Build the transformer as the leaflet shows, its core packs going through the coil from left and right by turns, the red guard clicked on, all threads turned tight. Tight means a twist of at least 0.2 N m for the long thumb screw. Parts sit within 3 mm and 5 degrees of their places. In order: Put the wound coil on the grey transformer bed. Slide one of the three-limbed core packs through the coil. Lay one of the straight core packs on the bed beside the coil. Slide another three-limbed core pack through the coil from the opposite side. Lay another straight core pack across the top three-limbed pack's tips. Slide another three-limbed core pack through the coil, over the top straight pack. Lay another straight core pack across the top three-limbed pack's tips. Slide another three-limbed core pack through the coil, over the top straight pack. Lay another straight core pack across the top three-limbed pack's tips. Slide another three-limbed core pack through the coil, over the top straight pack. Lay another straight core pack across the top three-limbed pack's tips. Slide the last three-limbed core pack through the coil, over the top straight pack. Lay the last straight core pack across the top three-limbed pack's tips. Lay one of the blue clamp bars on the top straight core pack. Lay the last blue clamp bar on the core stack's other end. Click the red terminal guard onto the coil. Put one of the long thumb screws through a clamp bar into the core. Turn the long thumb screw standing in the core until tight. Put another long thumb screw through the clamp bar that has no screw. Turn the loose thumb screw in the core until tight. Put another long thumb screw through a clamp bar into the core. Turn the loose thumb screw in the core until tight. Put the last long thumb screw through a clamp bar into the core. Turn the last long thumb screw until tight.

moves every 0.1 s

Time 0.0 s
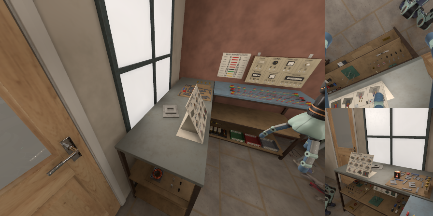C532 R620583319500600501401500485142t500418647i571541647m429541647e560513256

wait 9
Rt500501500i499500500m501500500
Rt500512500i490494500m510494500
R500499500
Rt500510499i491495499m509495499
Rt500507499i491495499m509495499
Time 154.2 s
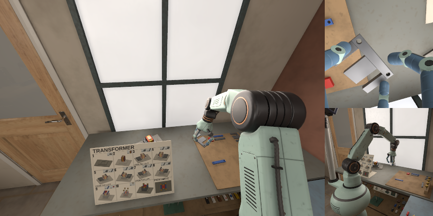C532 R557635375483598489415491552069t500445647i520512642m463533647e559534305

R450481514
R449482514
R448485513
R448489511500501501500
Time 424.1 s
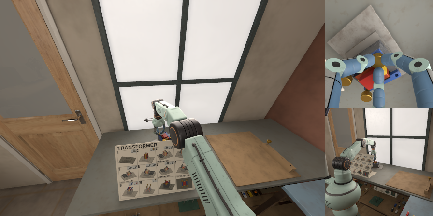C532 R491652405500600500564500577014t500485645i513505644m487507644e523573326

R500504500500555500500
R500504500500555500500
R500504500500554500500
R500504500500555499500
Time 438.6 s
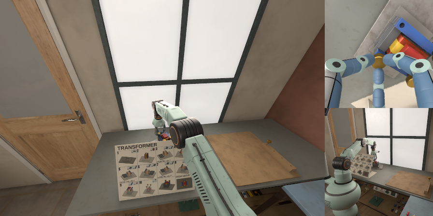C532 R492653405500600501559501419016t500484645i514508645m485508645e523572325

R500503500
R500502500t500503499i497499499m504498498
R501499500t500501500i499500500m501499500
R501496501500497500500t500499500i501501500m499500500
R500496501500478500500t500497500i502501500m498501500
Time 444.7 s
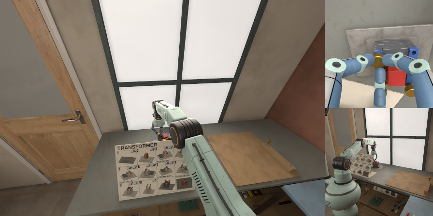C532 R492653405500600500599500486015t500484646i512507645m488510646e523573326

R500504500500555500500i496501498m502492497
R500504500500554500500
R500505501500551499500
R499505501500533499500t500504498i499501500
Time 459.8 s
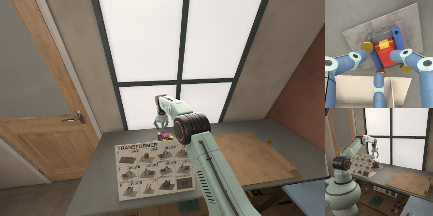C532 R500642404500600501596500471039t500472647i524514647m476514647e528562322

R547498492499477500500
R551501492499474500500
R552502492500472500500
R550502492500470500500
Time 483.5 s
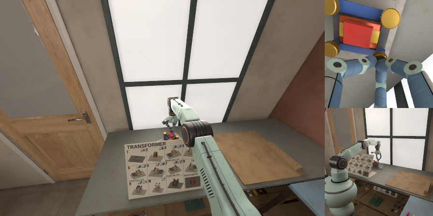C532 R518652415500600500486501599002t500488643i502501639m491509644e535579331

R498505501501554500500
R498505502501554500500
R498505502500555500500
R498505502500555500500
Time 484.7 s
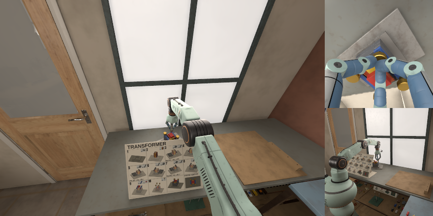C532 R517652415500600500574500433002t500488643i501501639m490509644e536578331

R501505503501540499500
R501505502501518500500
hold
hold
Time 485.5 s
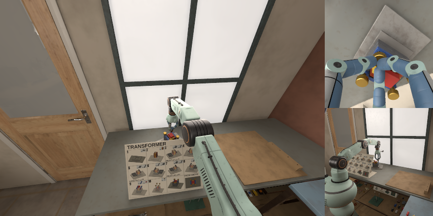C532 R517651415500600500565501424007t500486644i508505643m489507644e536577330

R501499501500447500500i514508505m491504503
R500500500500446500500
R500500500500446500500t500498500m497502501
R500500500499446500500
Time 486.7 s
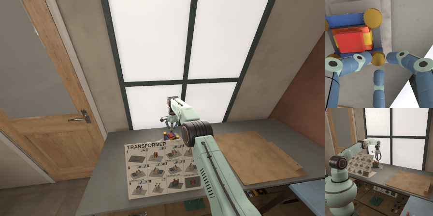C532 R517650415500600500507500600027t500479646i519511646m481511647e536578331

R500500500499447501500
R500499500499446500500
R500501500500447500500
R500501499500446500500
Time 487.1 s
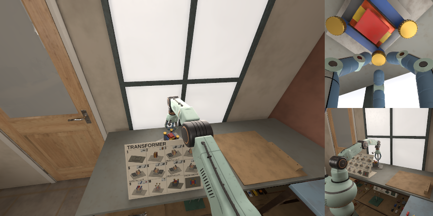C532 R517651415500600500425500566027t500479646i519511646m481511647e536579331

R500500500500446500500
R499500500500446500500
R500500500499445500500
R500500500499446500500m501500500
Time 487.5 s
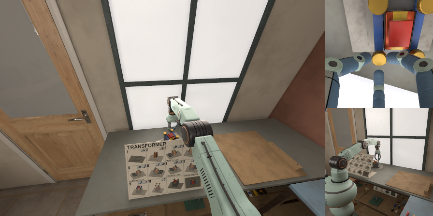C532 R517651415500600500401500489027t500479646i519511646m481511647e536578331

R500501500500447500500t500504499i496497499m505497498
R500500500500446501500t500502500i498498500m502499500
R500499500500446501500t500504499i495497498m506496498
R500500500500446500500t500499500i501501500m499500500
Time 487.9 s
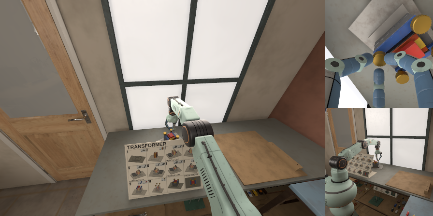C532 R517650415500600500440500420019t500482646i515509645m486508646e536578331

R500500500500446500500t500500501i500501501m499500501
R500501500500450500500t500499501
R500504500500470500500i500500501m499501501
R500507500500489500500t500504500i497498500m503499500
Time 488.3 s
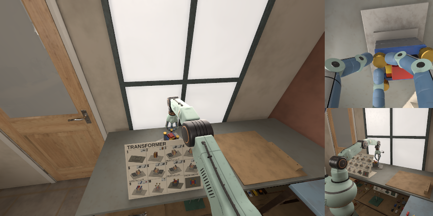C532 R517652415500600500494500400022t500481647i516510647m484509647e536578331

R500506500t500504499i496497498m505497498
R500504500500504500500t500506497i493496496m508496496
R500504500500523500500
R500503501500543500500t500504498m507497497
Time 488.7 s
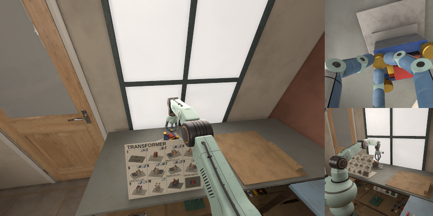C532 R517652415500600500480500402018t500483646i516508646m485509646e536578331

R500503501500553500500i493498498
R500503500500556499500m505496498
R500503500500555499500i492499498
R500503501500554500500
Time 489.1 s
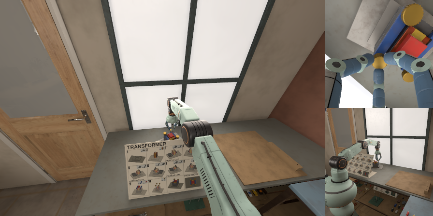C532 R517652415500600500410500456019t500483646i516508646m485508646e535579331

R500503501500555500500
R500503500500554500500
R499503501500554499500
R499503501500556499500
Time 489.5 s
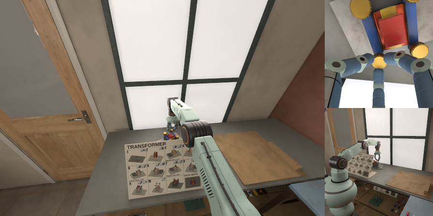C532 R517652415501600499406501535018t500483646i516508646m485508646e535579331

R499503501501555500500
R500503501501554500500
R500503501500555500500
R499503501500556500500
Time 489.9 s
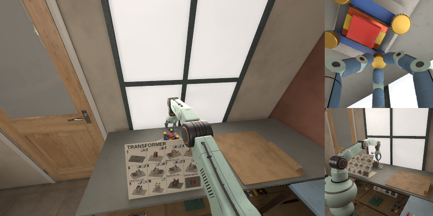C532 R517652415500600500463500593018t500482646i516507646m485507646e536579331

R499503501500555500500i493501498
R500503501500554500500
R500503501500554499500
R499503501500555499500
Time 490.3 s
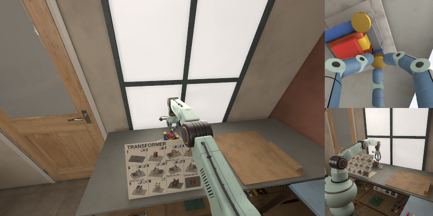C532 R517652415500600499542500591018t500482646i515508646m484507646e536579331

R499503501501555500500
R500503501501555500500
R500503501500555500500
R500503502500554500500
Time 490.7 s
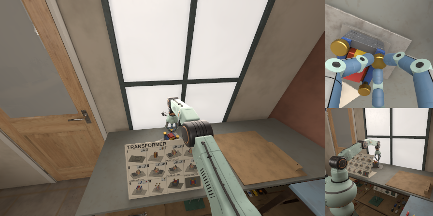C532 R517652415500600500595500531018t500483646i514509646m484507646e536578331

R500503501500555500500
R500503501500555500500t500505498i495499499m508498497
R500503501500555499500
R500503501501555499500
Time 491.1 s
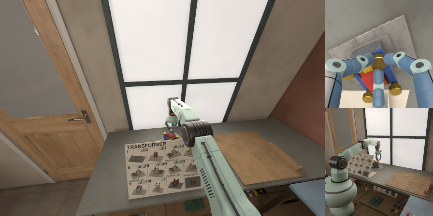C532 R517652415500600500587500451018t500484646i515509646m484509646e536579331

R500503501501555500500
R501503501500551500500
R501503501500532500500
R500503501500512500500
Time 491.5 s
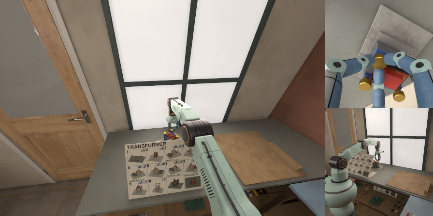C532 R517652415500600501546501411018t500485646i515509646m485509646e536578331

R500503500
Rt500502499i493499497m507495497
hold
R500502500i495500498m506496497
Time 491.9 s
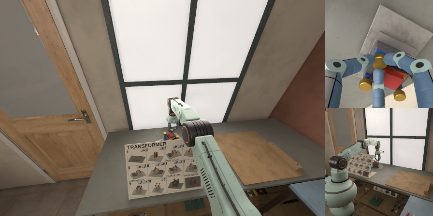C532 R517652415500600500545501411018t500484646i515509646m484509646e536578331

R500499501t500501500i499500500m502499499
R500496501500497500500t500499500i501501500m499501500
R500495501500478500500t500497500i503501500m497502500
R500497500500457500500
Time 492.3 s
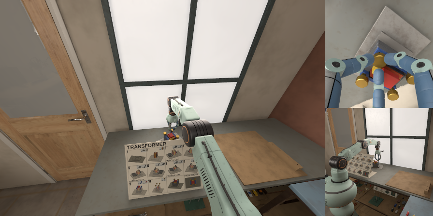C532 R517651415500600500565501424021t500482646i516509646m483510646e536578331

R500500500500448500500t500497500
R500500500500447500500t500497501i502501501
R500500500499446500500
R500500500499446500500
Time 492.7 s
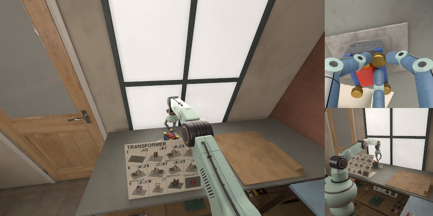C532 R517651415500600500600500496026t500479646i518510647m482510646e536578331

R500501500499446501500
R500500500500446501500
R500500500500446500500
R500499500500447500500
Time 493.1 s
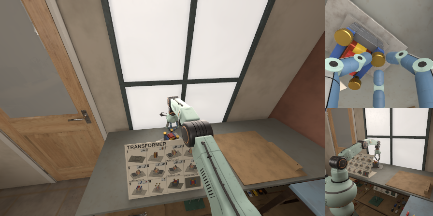C532 R517651415500600500578500563026t500479647i518510647m482510646e536578331

R500500500499447500500
R500500500499447500500
R500501500500446501500
R500500499500446501500
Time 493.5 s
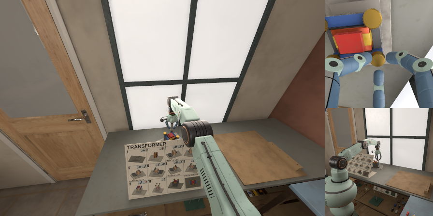C532 R517651415500600500496500600026t500479647i518510647m482510646e536579331

R500499500500447500500
R500500500499447500500
R500501500499446500500
R500500500500446500500
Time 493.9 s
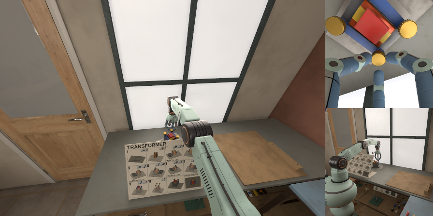C532 R517651415500600500425500566026t500479647i518510647m482510646e536579331

R500500500500446500500
R500500500500447500500
R500501500499446500500
R500500500499446500500i499500500
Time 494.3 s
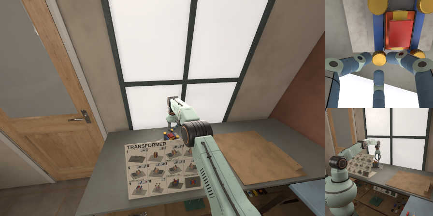C532 R517651415501600500401501490026t500479647i518510647m482510646e536579331

R500500500500446501500t500504499i495497498m504498499
R500499500500446501500t500502500i498499500m502499500
R500500500500446500500t500505498i494497497m505497498
R500501500500446500500t500499500i501501500m499501500
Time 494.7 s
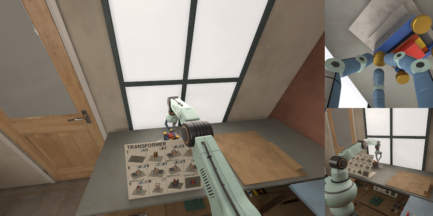C532 R517651415500600500440500420018t500483645i514508645m485509645e536578331

R500500500500446500500t500499501i501501501m499500501
R500501500500450500500
R500504500500469500500
R500507500500489500500t500503500i497498500m503498500
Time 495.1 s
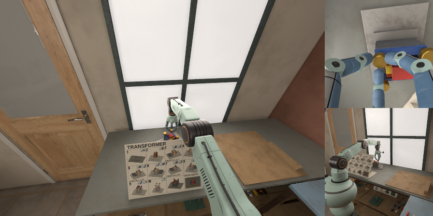C532 R517651415500600500493500400022t500481647i516510647m483509647e536578331

R500506500t500504498i495497498m505498498
R500504500500504500500t500506497i493495496m507496496
R500504500500523500500i493496497
R500503501500543500500
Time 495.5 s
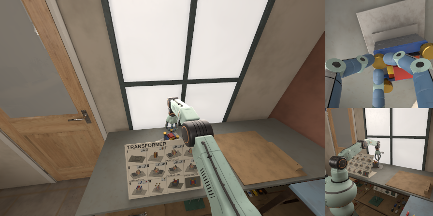C532 R517652415500600500472500404018t500484646i515508646m484508646e536578331

R500503501500553500500i493498498m506497498
R500503501500555500500
R499503501500555500500
R499503501500556499500
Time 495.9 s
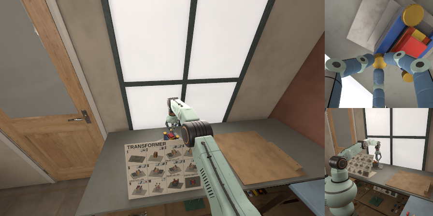C532 R517652415500600500410500456018t500484646i516508646m485508646e536579331

R499503501500555499500
R500503501501554500500
R500503501501555500500i491499497
R500503501500556500500
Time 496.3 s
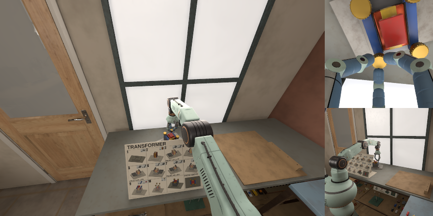C532 R517652415500600500403500525018t500484646i516507646m485508646e536579331

R499503501500555500500
R499503501500555499500
R500503501500555499500
R500503502501554500500
